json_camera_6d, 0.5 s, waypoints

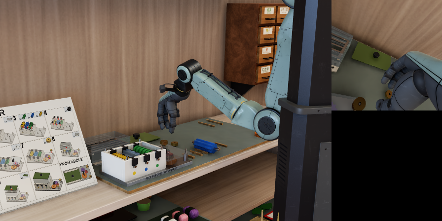R 10 61 1689, -1 97 24, -41 -22 88, 36, tips 20 29 149, 31 84 150, 8 84 150, -13 49 80. Base. Camera 579, 1 -97 -24
{"arm": {"position": [0.010, 0.061, 1.689], "rotation": [-0.910, 0.086, -0.406, -0.415, -0.223, 0.882], "gripper": 0.036, "thumb": [0.020, 0.029, 0.149], "index": [0.031, 0.084, 0.150], "middle": [0.008, 0.084, 0.150], "ring": [-0.013, 0.049, 0.080]}, "base": [0.000, 0.000, 0.000]}

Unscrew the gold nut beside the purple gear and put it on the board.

{"arm": {"position": [-0.004, 0.066, 1.654], "rotation": [-0.989, -0.046, 0.141, 0.148, -0.235, 0.961], "gripper": 0.036, "thumb": [0.019, 0.028, 0.149], "index": [0.031, 0.084, 0.150], "middle": [0.008, 0.084, 0.150], "ring": [-0.013, 0.049, 0.079]}, "base": [0.000, 0.000, 0.000]}
